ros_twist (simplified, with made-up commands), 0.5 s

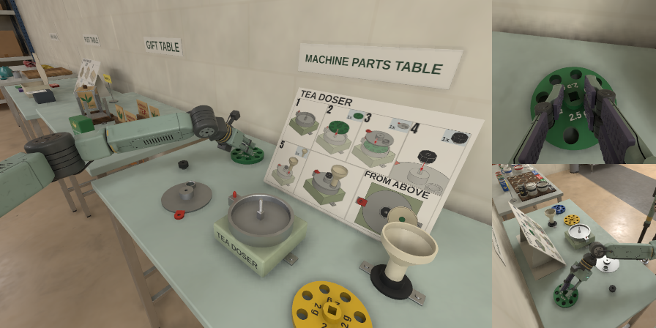R 1017 131 44, 78 13 -61, 16 -99 0, 27. Camera 454 -448 425, 61 63 -49, 71 -70 -1

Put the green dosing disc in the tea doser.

twist: {linear: {x: -0.092, y: -0.024, z: 0.071}, angular: {x: 0.00, y: 0.00, z: -0.06}}
gripper: {position: 0.016}
